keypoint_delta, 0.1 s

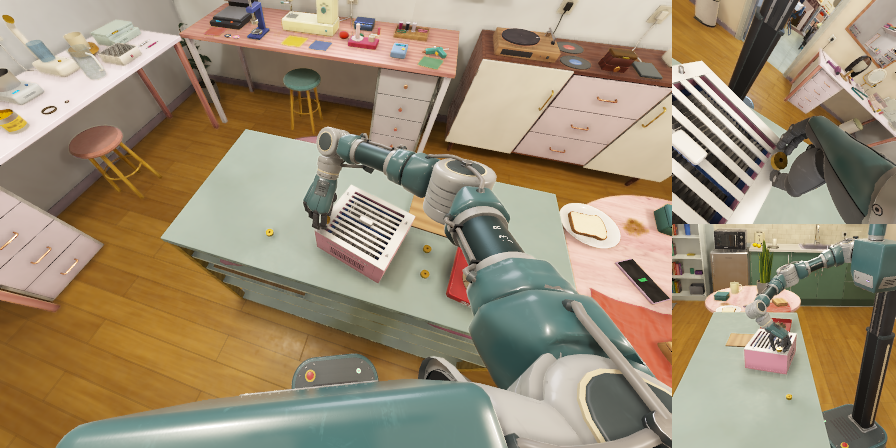R -32 604 392, -2 100 0, -38 -1 -93, 31, tips 15 23 124, 24 70 126, 6 69 126, -10 40 66, -22 39 59. Base. Head -5 58. Camera 738, 0 85 53, 100 0 0

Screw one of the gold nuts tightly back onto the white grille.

R500500500479499497526500502t500503500i500495500m501496500r500500500l500500500 E501499
